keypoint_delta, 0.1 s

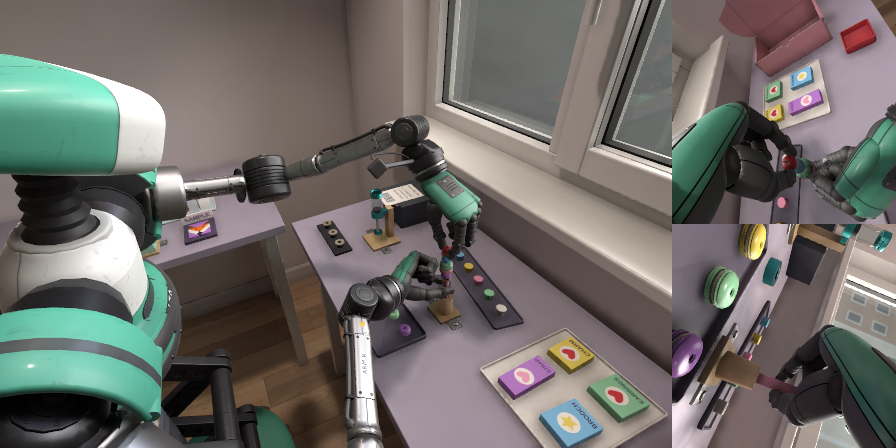R 160 524 501, 94 34 4, -4 -1 100, 0, tips 16 36 123, 16 55 125, 6 45 63, -10 43 56, -22 42 51. L 158 429 501, 0 100 0, -63 0 78, 3, tips 10 -34 124, 22 -58 126, 6 -45 74, -10 -39 67, -22 -39 60. Base. Camera 603, -6 57 82, 99 11 0

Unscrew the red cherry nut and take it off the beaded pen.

R499500501500499495499499504t502517493i502488495m500500500r500500500l500500500 L500500500502500497496500504t509488496i497512495m500500500r500500500l500500500 B500500500
